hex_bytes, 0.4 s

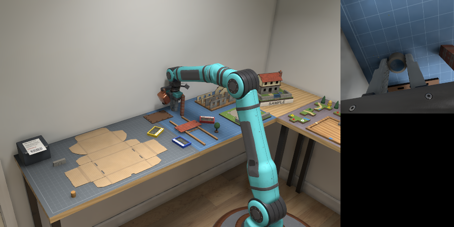R 46 926 1806, 0 100 0, 60 0 -80, 29. Base. Camera 942, 1 47 88, 100 -3 0

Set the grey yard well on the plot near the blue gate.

81E8154EE800800800D42800800800
